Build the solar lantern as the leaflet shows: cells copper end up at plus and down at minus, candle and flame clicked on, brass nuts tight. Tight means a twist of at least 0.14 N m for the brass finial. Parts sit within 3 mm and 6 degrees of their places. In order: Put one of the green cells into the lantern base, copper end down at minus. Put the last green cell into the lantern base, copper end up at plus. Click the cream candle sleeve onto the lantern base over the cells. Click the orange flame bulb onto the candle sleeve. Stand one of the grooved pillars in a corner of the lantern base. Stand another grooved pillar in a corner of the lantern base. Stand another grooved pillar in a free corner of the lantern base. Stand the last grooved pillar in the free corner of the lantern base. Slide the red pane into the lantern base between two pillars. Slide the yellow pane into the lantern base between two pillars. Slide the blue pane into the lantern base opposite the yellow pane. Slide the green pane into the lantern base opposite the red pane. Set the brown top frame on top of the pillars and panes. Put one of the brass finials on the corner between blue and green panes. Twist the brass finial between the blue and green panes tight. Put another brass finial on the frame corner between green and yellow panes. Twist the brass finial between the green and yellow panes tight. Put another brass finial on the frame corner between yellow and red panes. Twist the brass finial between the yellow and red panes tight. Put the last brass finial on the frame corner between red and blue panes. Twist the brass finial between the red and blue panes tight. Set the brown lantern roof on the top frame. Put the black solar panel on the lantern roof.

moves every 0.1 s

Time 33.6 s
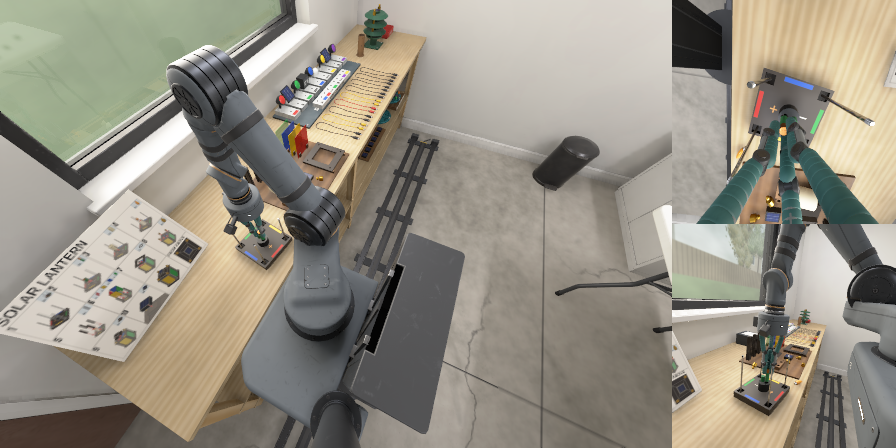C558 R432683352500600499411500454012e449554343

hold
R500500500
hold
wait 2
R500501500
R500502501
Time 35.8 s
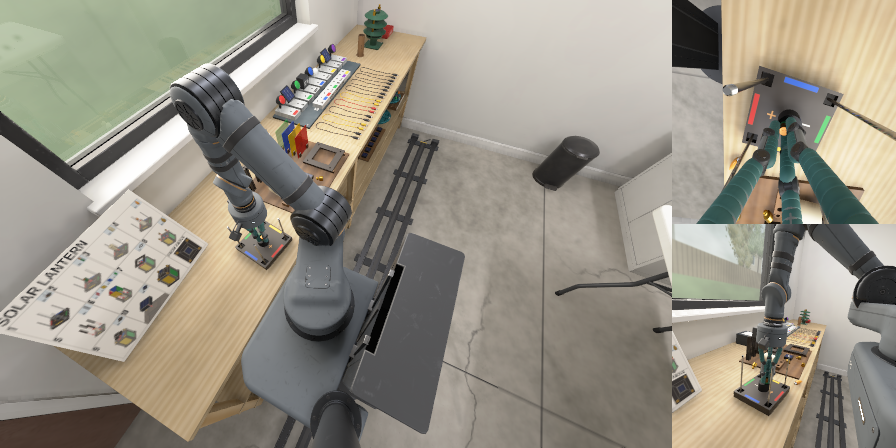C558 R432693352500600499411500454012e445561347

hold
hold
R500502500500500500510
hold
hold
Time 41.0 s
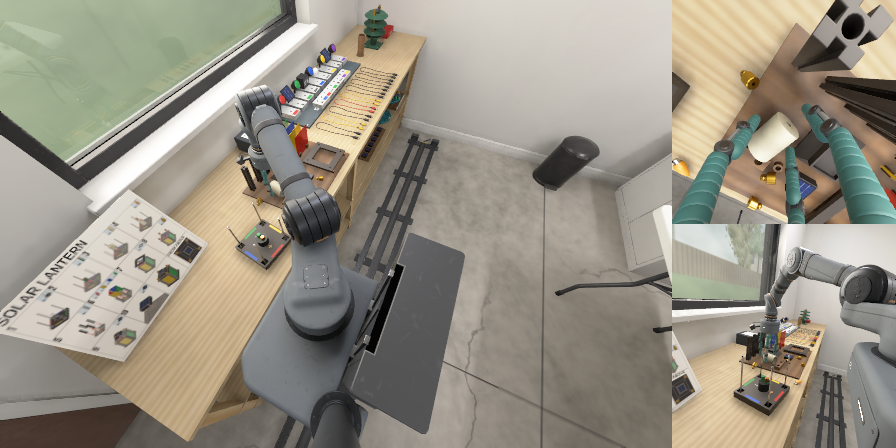C558 R432700420500600500419500558073e453588381

R500500500500500500460
R500500500500500500460
R500500500500500500460
R500500500500500500460
R500500500500500500460
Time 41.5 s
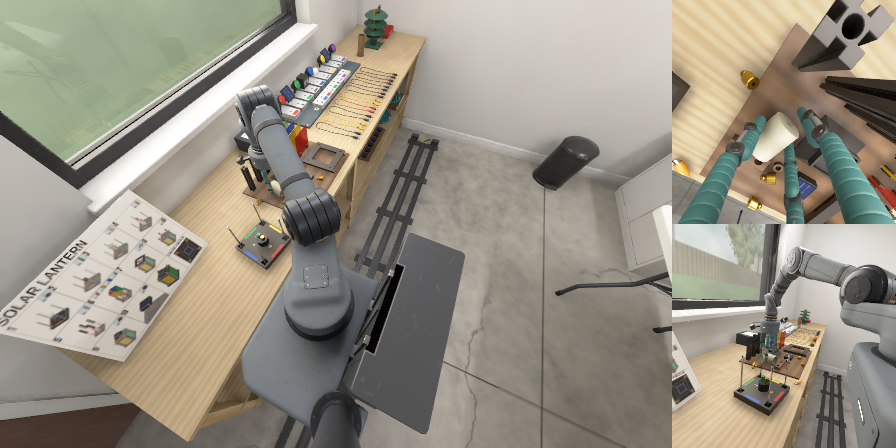C558 R432700420500600500419500558057e453588381

R500500500500500500460
hold
hold
hold
hold
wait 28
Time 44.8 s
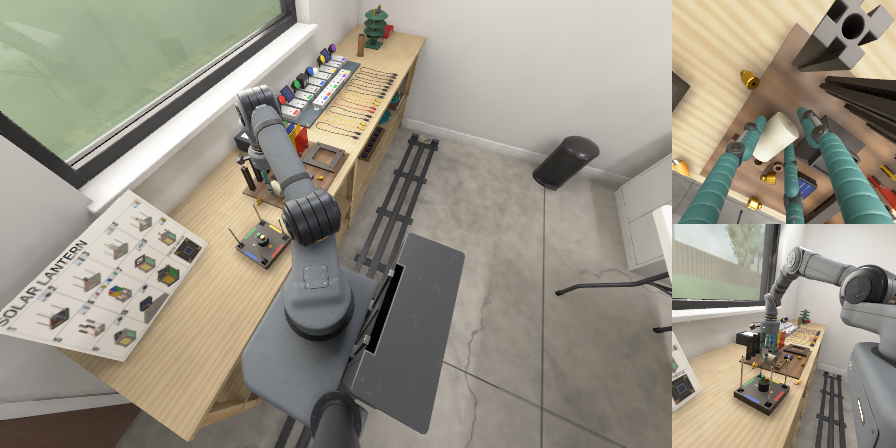C558 R432700420500600500419500558057e453588381

hold
hold
hold
hold
hold
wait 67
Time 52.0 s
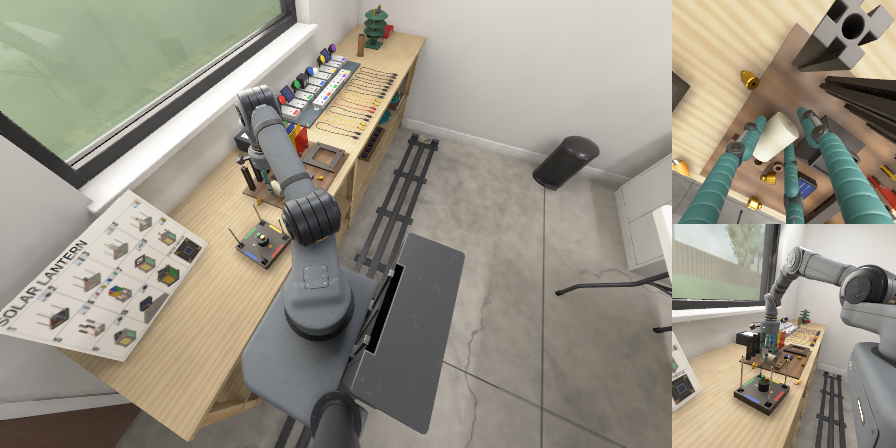C558 R432700420500600500419500558057e453588381

hold
hold
hold
hold
hold
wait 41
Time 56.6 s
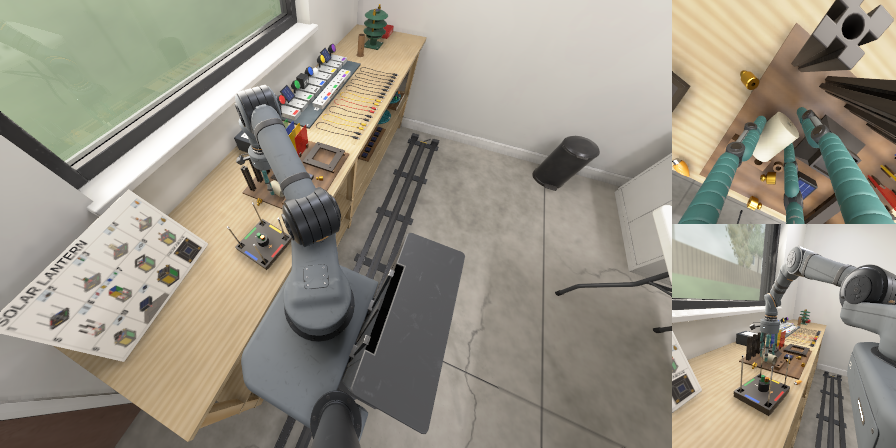C558 R432700420500600500419500558057e453588381

hold
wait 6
R500499500
R500494500
R500485500
R500472500
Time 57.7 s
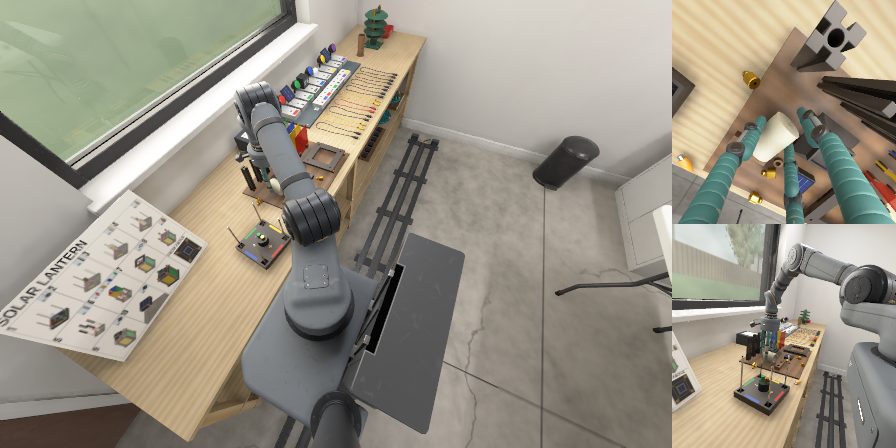C558 R432696420500600500419500558057e454585380

R500461500
R500455500
R500453499
R500453500
R500452500
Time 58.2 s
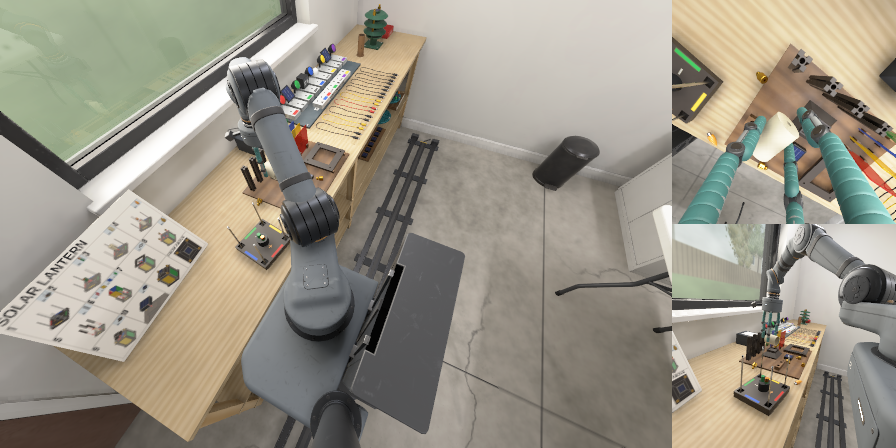C558 R432670420500600500419500558057e457571374

R500452500
R500453500
R500455500
R500458500
R500468501
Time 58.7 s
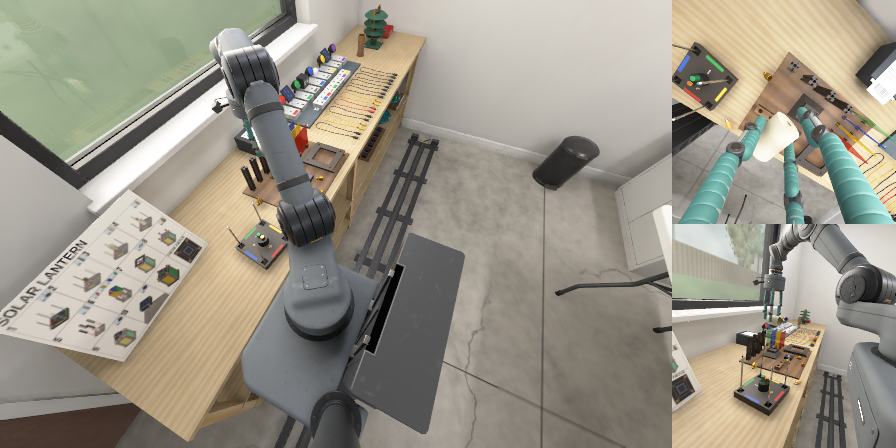C558 R432646420500600500419500558057e458563368

R500481500
R500492500
R500498501
hold
hold
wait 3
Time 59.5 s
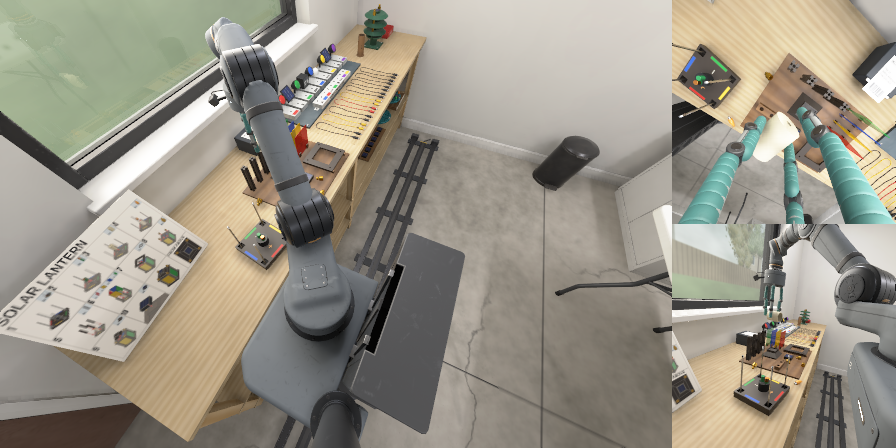C558 R432642420500600500418500558057e458562368

B500499501
B500497502
B500496502
B500495503
B500493504
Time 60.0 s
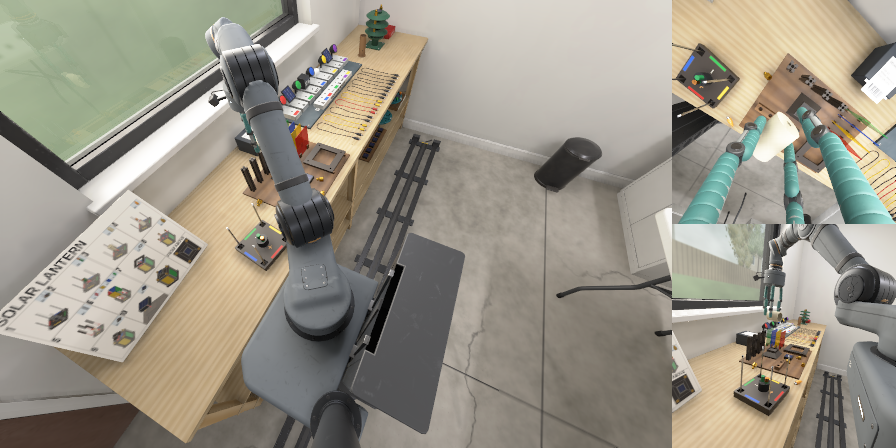C558 R432642420500600500418500558057e458562367

B500492505
B500492505
B500491506
B500490506
B500490506
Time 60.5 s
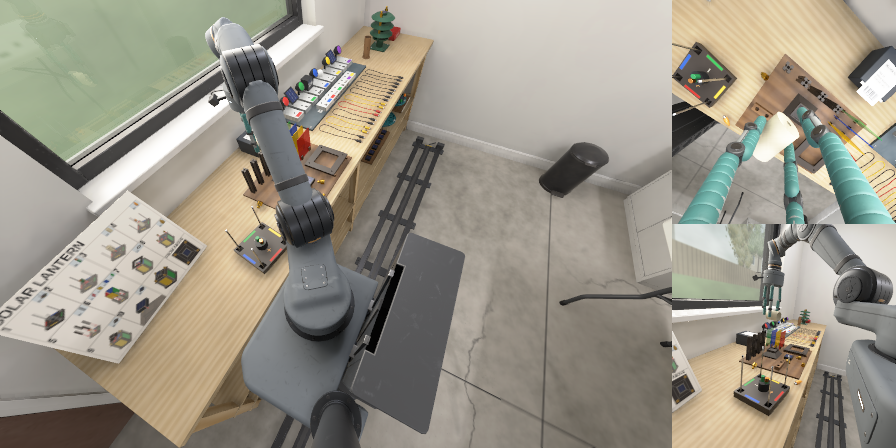C558 R432642420500600500418500558057e458562367

B500491506
B499491506
B499491506
B500491505
B500492505
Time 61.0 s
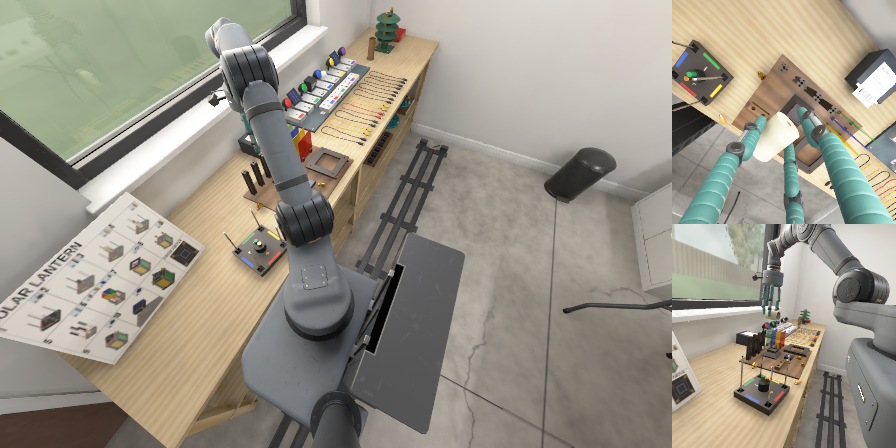C558 R431642420500600500418500558057e458562367

B500493505
B500494504
B500495503
B500496502
hold
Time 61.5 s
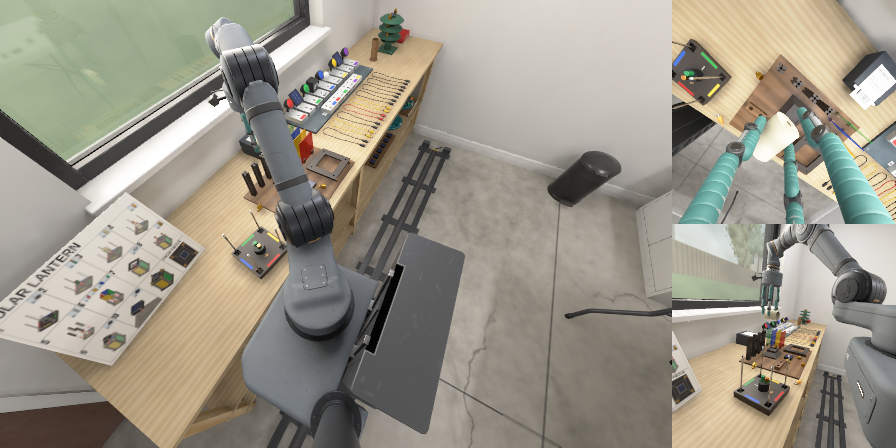C558 R431642420500600500418500558057e458562368

hold
B500499501
B500498502
B499496502
B499495503
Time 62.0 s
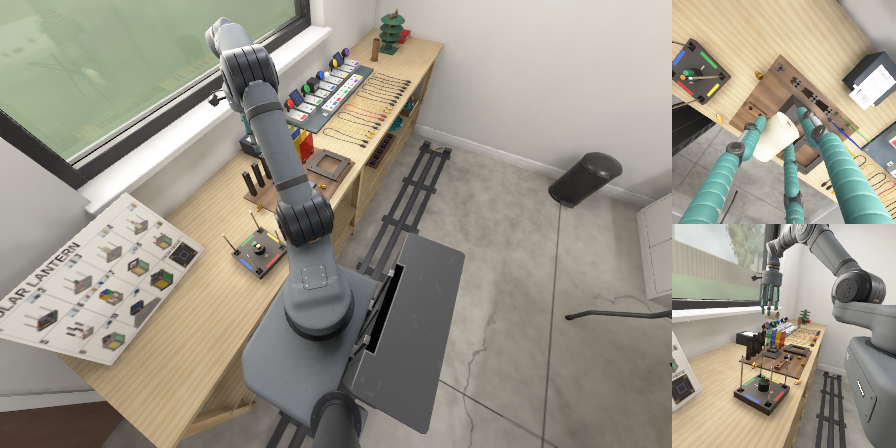C558 R432643420500600500418500558057e458562367

B500493504
B500492505
B500491505
B499491505
B499491506
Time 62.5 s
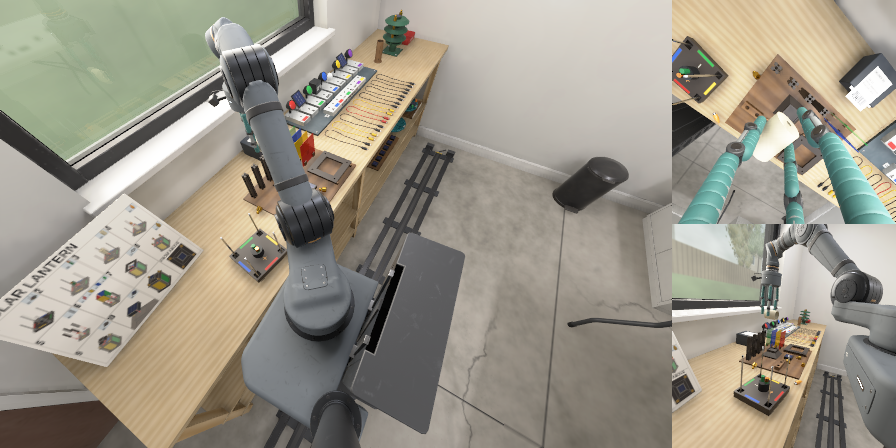C558 R432643420500600500418500558057e458562367

B500490506
B499490506
B499490506
B499491506
B499492505
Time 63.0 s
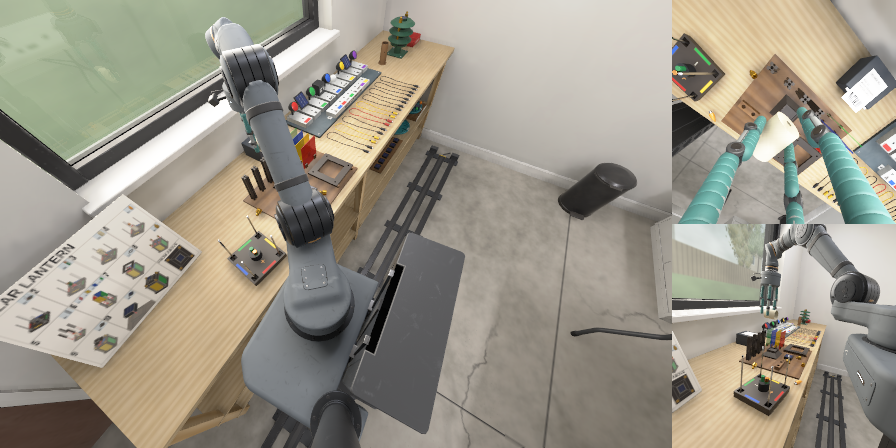C558 R431643420500600500418500558057e458562367

B500492505
B499493504
R500500500 B499494504
B500495503
hold
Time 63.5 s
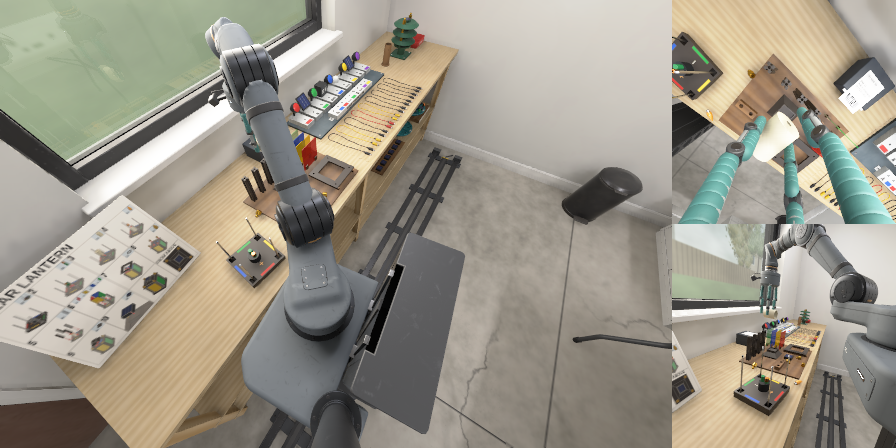C558 R432642420500600500418500558057e458562367

B500499501
hold
B499498501
B499497502
B500495503
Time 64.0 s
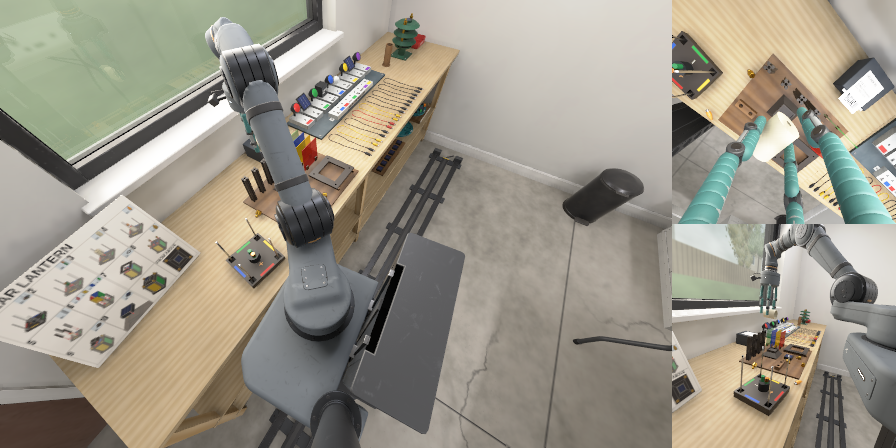C558 R431642420500600500418500558057e458562368

B500494503
B499493504
B499493505
B499492505
B498491505
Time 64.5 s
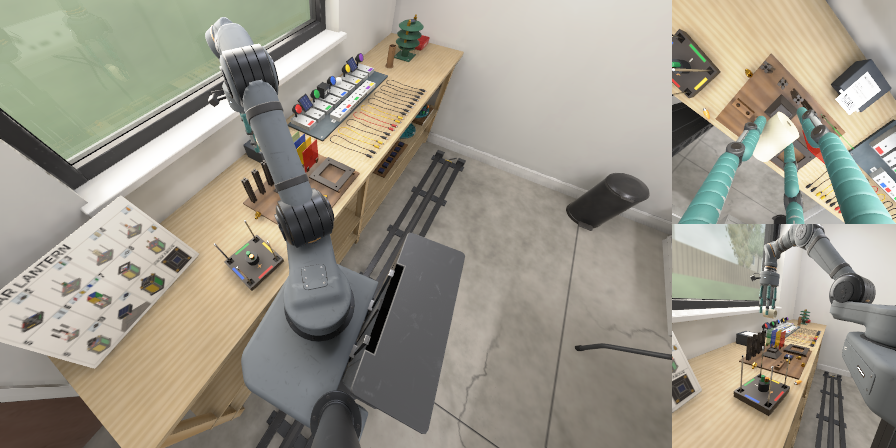C558 R432642420500600500418500558057e458562368

B498490506
B499489507
B499490506
B499490506
B499491506
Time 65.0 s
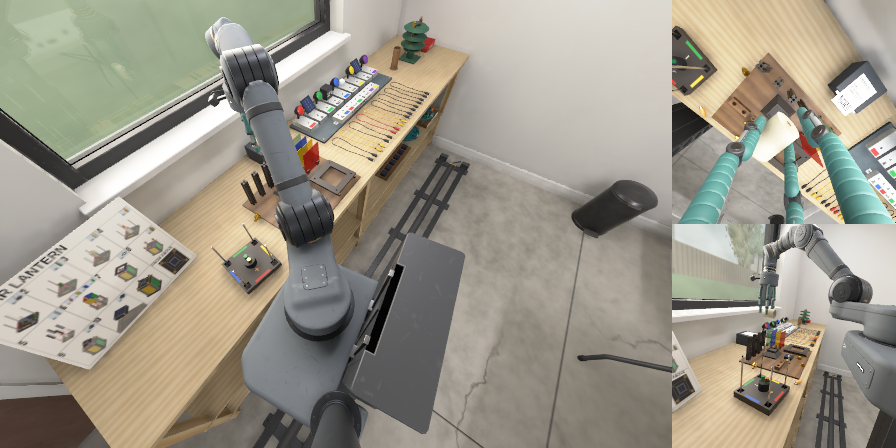C558 R432642420500600500418500558057e458562367

B498492505
B498493504
B499493504
B500494503
B499496502
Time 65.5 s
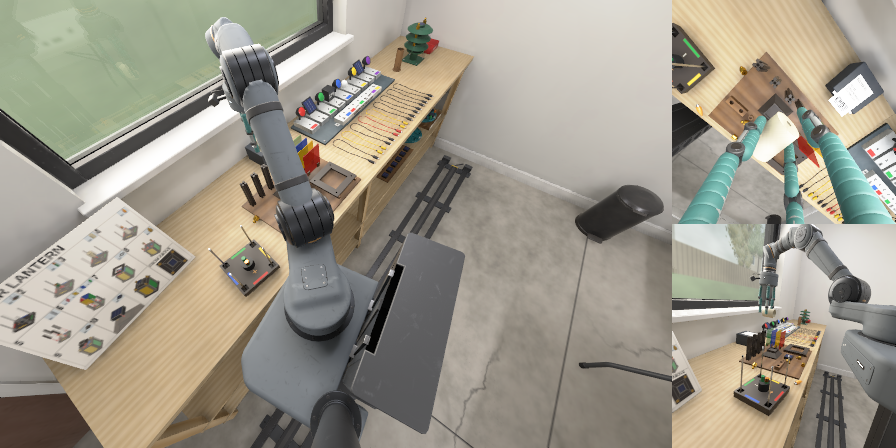C558 R432643420500600500418500558057e458562367

B499498502
hold
B500499501
B500498501
B499497502
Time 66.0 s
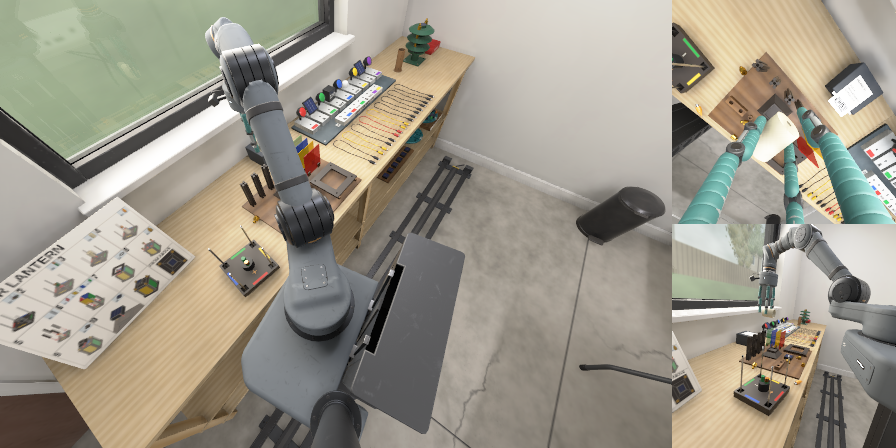C558 R432642420500600500418500558057e458562367

B499495503
B499494503
B498493504
B499492505
B499491506
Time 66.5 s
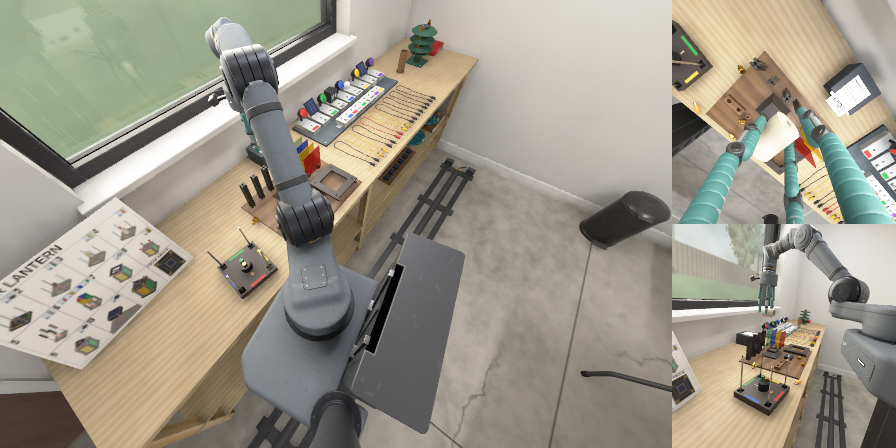C558 R432642420500600500418500558057e458562367

B498490506
B498490506
B498490506
B498490506
B498490506
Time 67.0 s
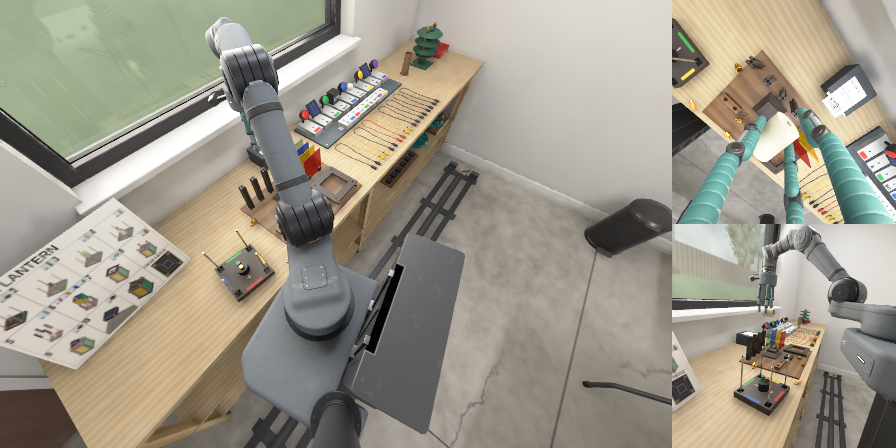C558 R432642420500600500418500558057e458562367

B498491506
B498492505
B498493504
B498493504
B499494504
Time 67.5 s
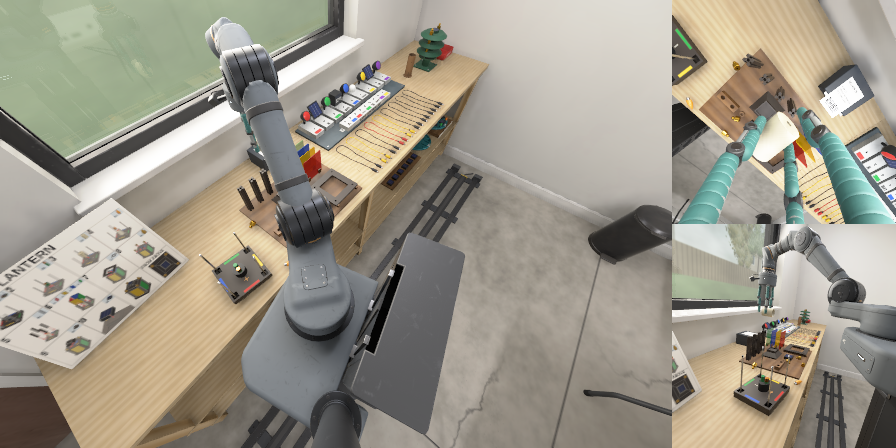C558 R432642420500600500418500558057e458562367

B499496503
B499498502
hold
B500499500
B500498500
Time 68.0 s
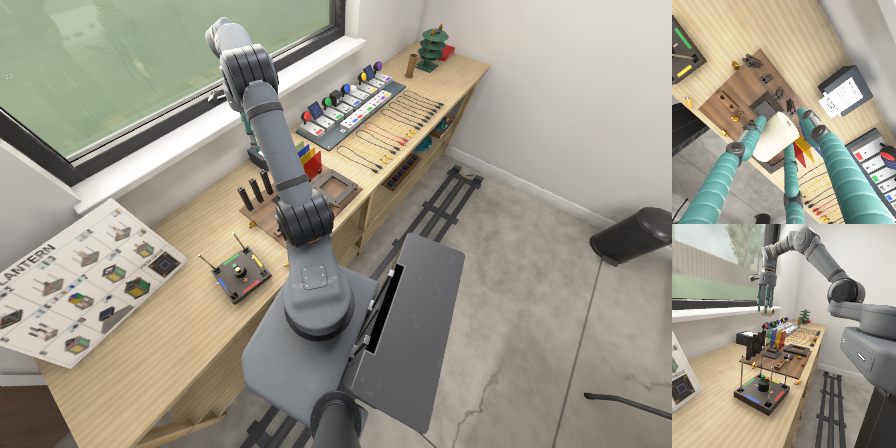C558 R432642420500600500418500558057e458562368

B499497502
B498495503
B499494504
B499493504
B498492505
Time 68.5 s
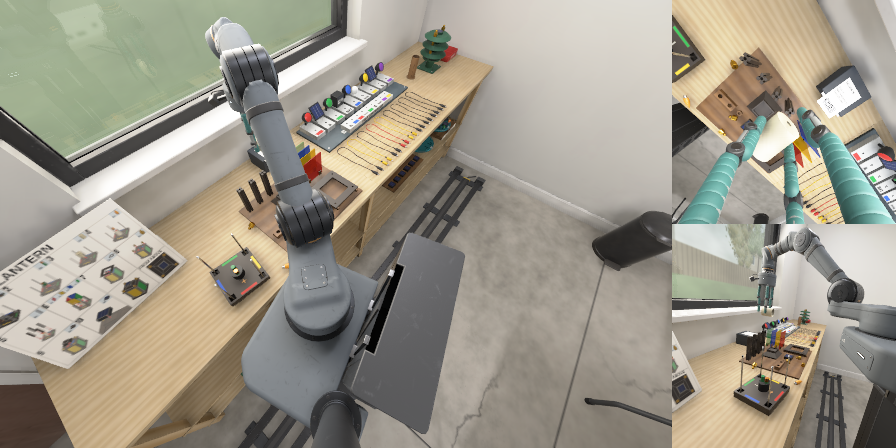C558 R432643420500600500418500558057e458562367

B497491505
B497491506
B498490506
B498490506
B497490506
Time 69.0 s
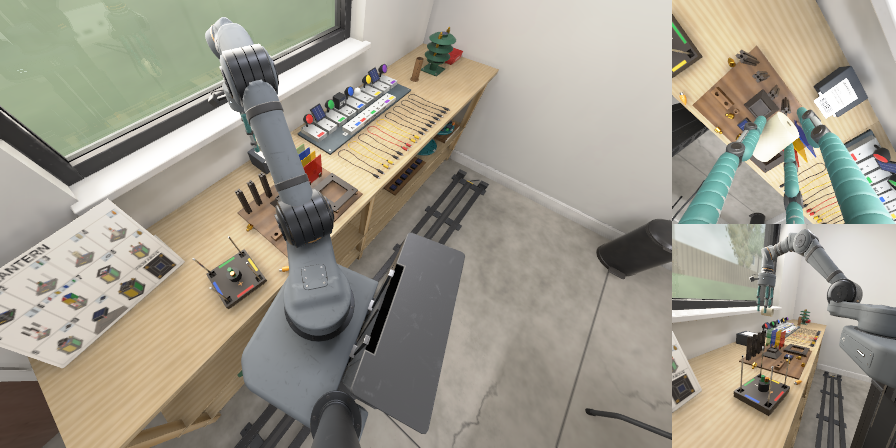C558 R432643420500600500418500558057e458562367

B497491506
B497491506
B498492505
B498493504
B498495503
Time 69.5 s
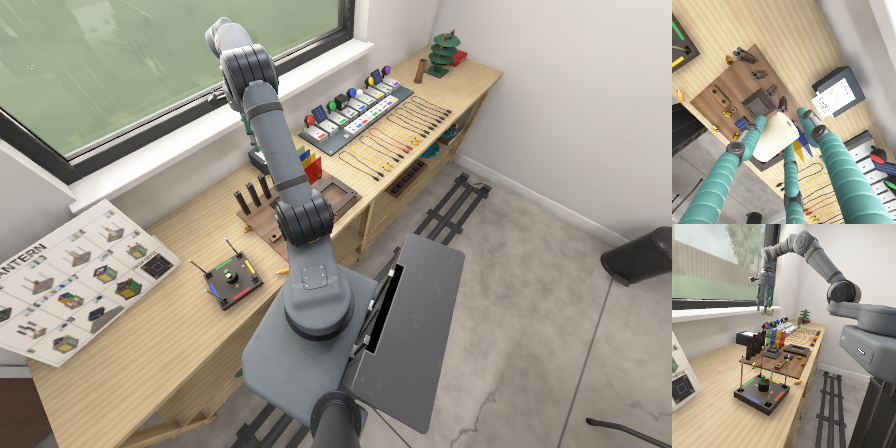C558 R432643420500600500418500558057e458562367

B499496503
B499497502
hold
hold
B500499501
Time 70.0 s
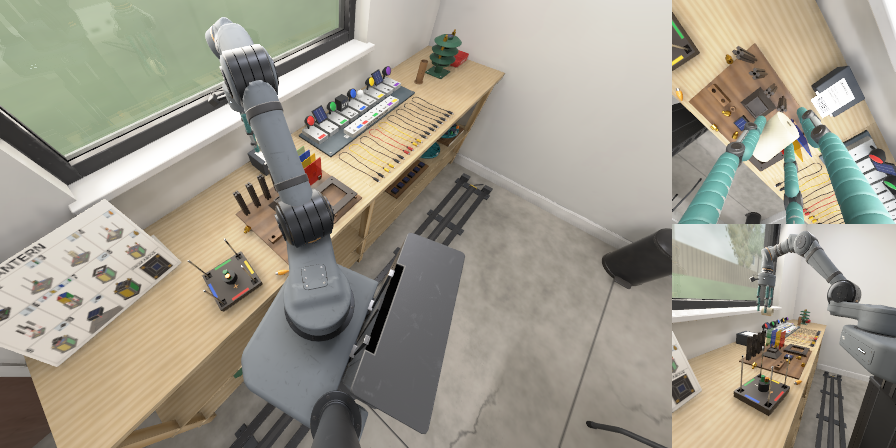C558 R432642420500600500418500558057e458562368

B499497502
B499495503
B499494504
B497493504
B497492505
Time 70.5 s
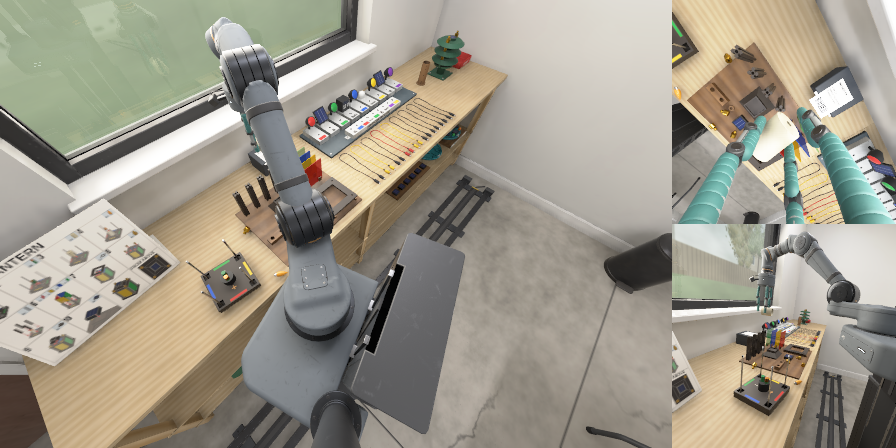C558 R432642420500600500418500558057e458562367

B498491505
B497491506
B496491506
B497490506
B497490506
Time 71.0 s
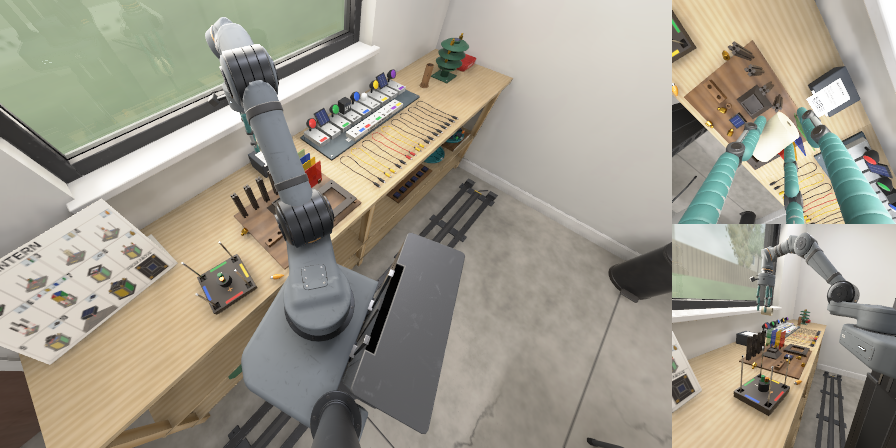C558 R431642420500600500418500558057e458562368

B497491506
B497492506
B497492505
B498493504
B498494504
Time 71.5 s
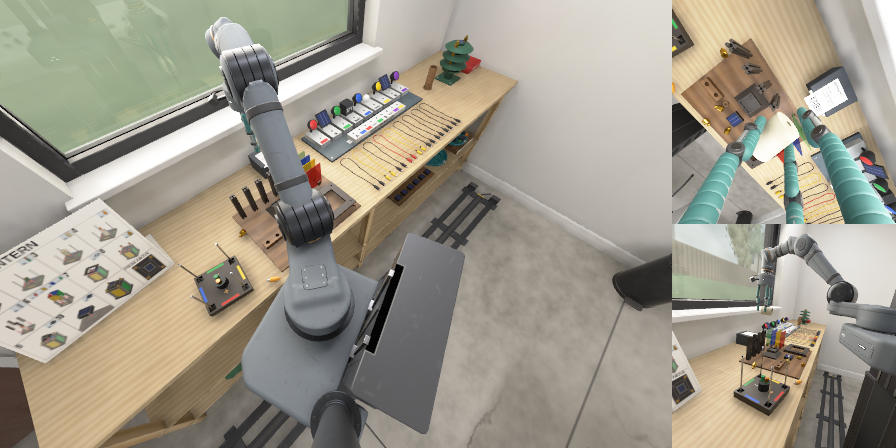C558 R431642420500600500418500558057e458562368

B498495503
B498496502
hold
B500499501
hold
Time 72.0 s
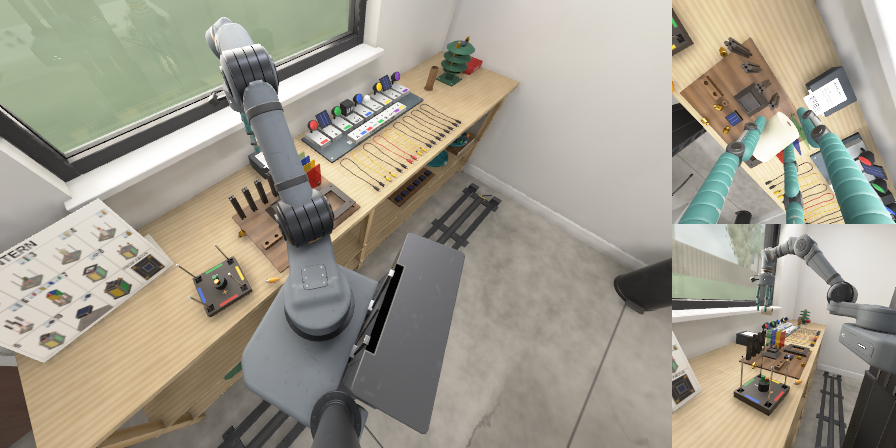C558 R431642420500600500419500558057e458562368

B499498502
B498496502
B498495503
B498494504
B497493505
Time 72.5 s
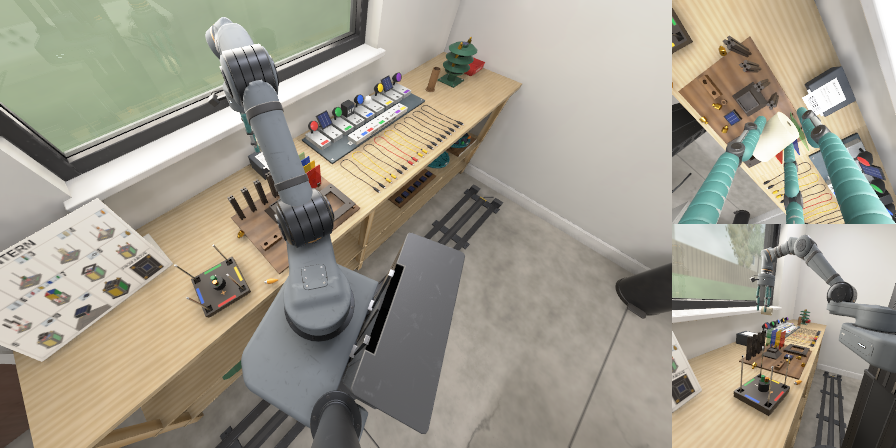C558 R432642420500600500418500558057e458562367

B497491505
B497491506
B496491506
B496491506
B496491506
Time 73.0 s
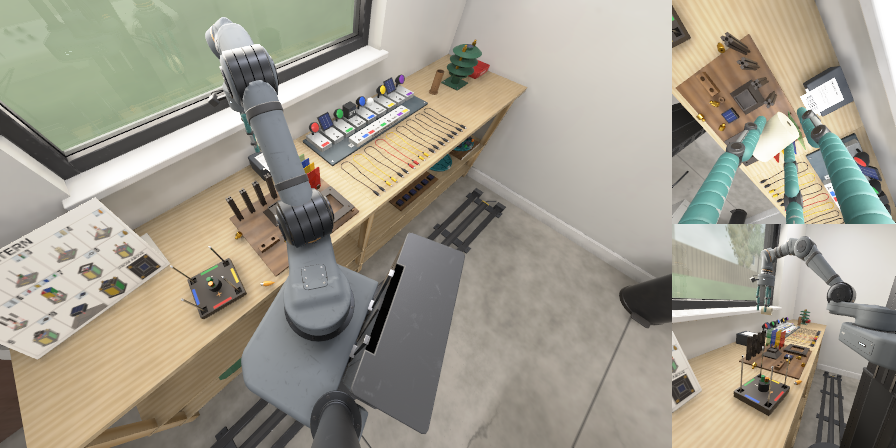C558 R432642420500600500418500558057e458562367

B496491506
B497491506
B497492505
B496493504
B497494504
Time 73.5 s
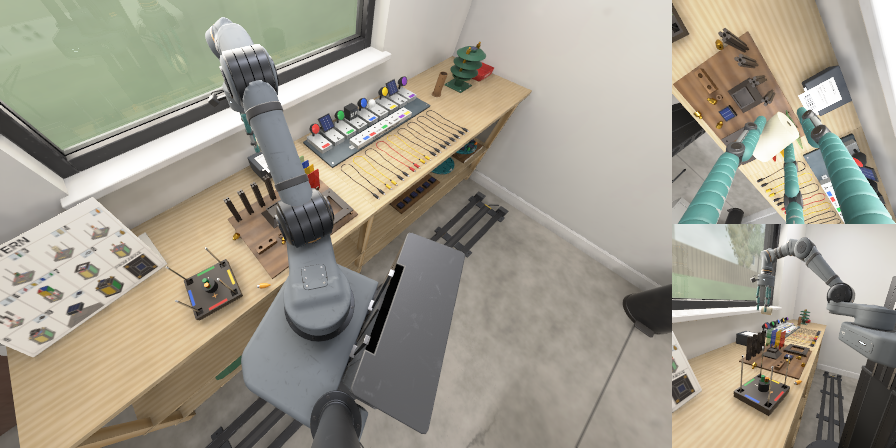C558 R432642420500600500418500558057e458562368

B498495504
B499496503
hold
hold
B499499500
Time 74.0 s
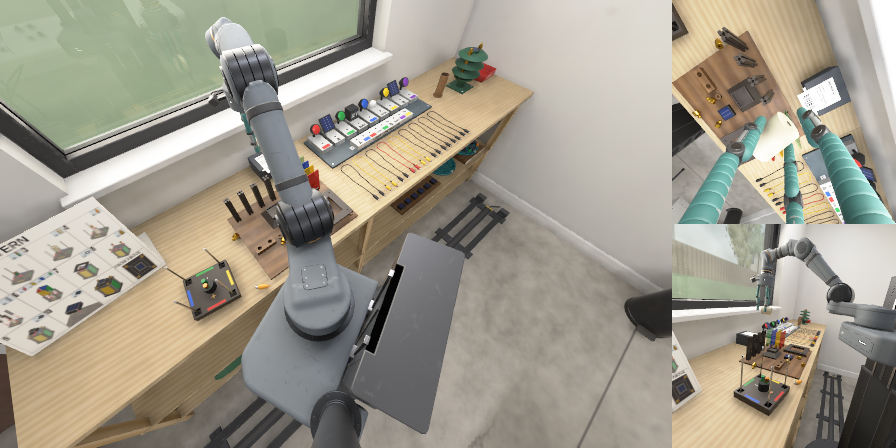C558 R432643420500600500418500558057e458562367

B499498501
B499496502
B498495503
B497494504
B497493505
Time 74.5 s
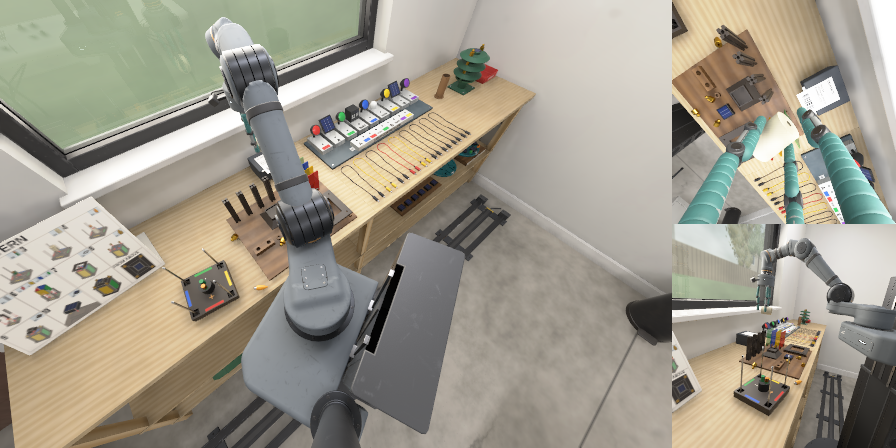C558 R432642420500600500418500558057e458562368

B496492506
B496492506
B496491506
B496491506
B495491506
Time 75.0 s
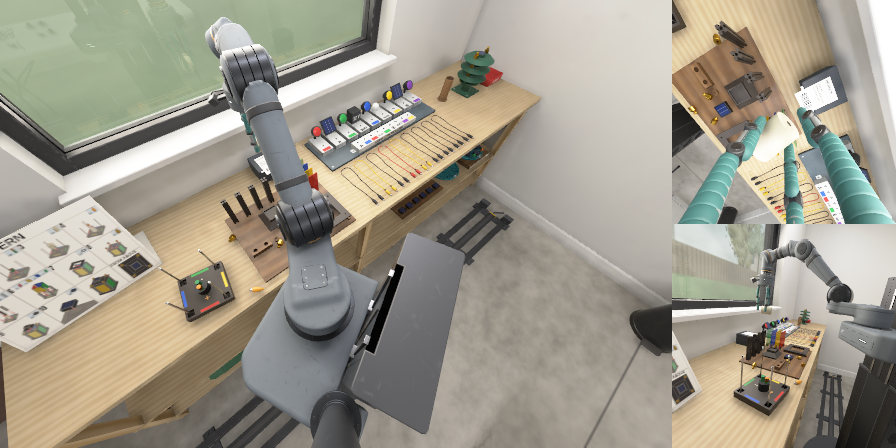C558 R432642420500600500418500558057e458562367

B495492506
B496492505
B497492505
B497492505
B496494504
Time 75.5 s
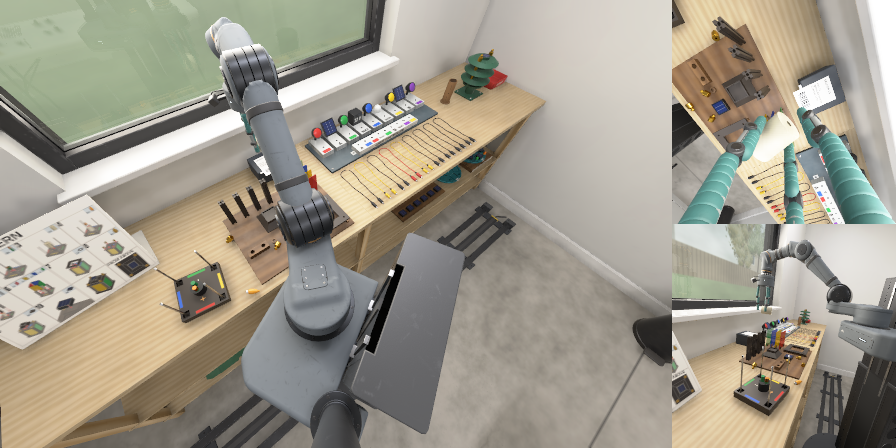C558 R432643420500600500418500558057e458562367

B497495503
B499496503
B498498502
hold
B500499501
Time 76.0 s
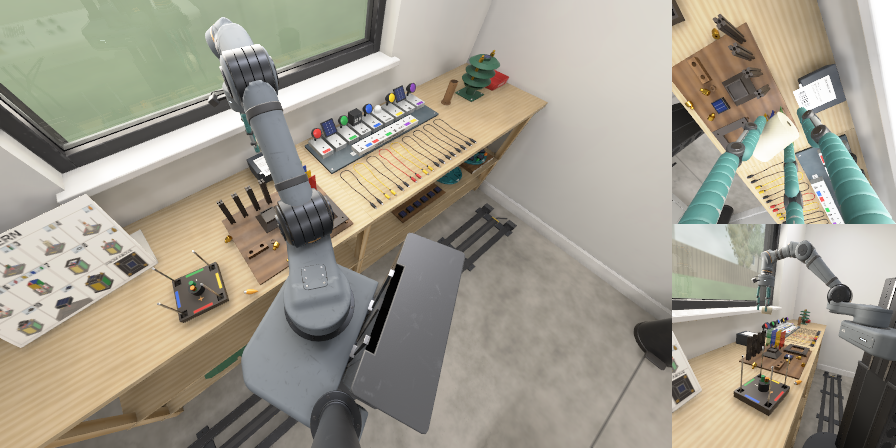C558 R431642420500600500418500558057e458562368

B500497502
B498496503
B496494504
B496492505
B495490506
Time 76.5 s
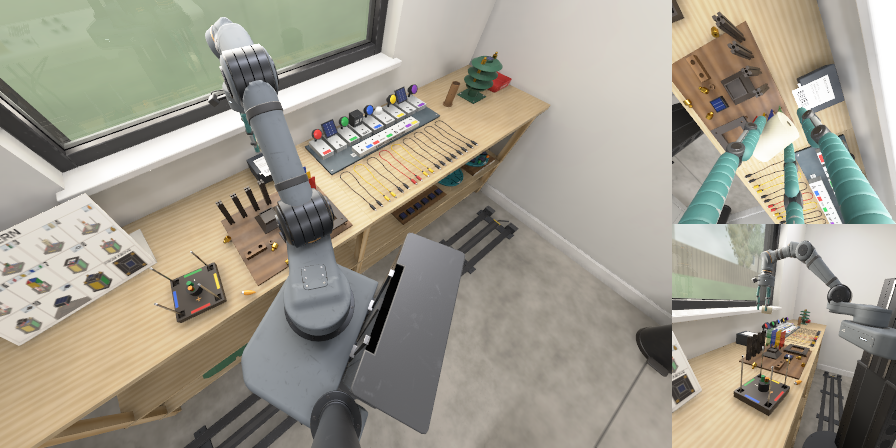C558 R431642420500600500418500558057e458562368

B494489507
B493488509
B493488509
B493487509
B492486510
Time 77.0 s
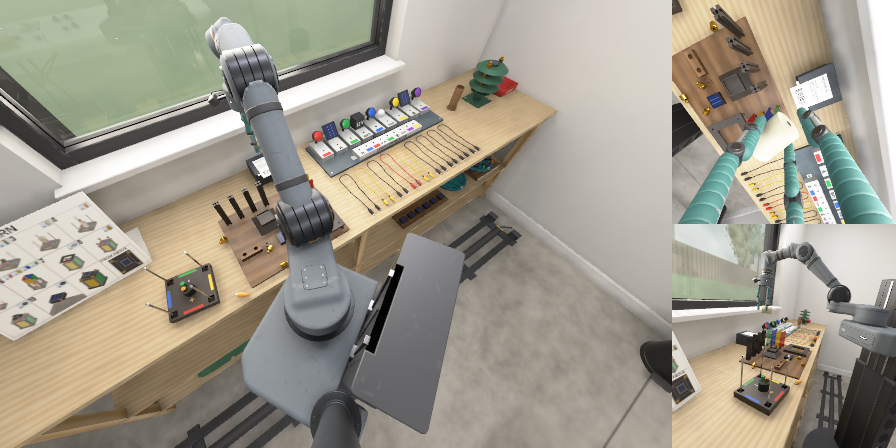C558 R432642420500600500418500558057e458562367

B492486510
B492486510
B492487510
B492488509
B493489508
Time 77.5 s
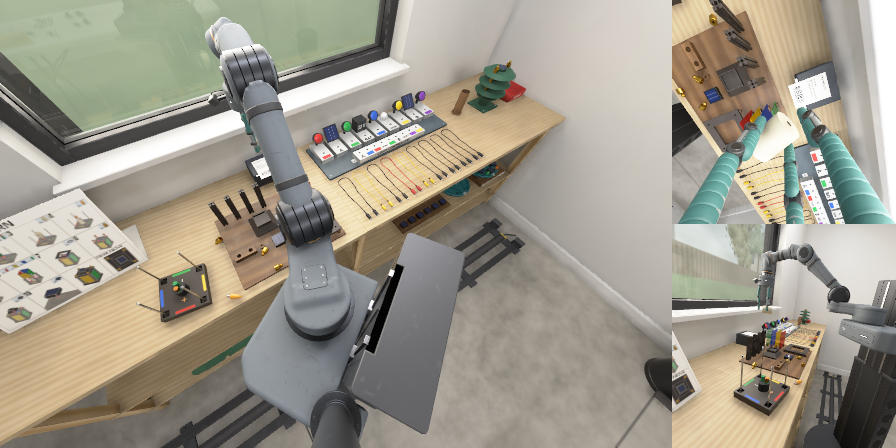C558 R432642420500600500418500558057e458562367

B494490507
B494491506
B495493505
B497495504
B498496503
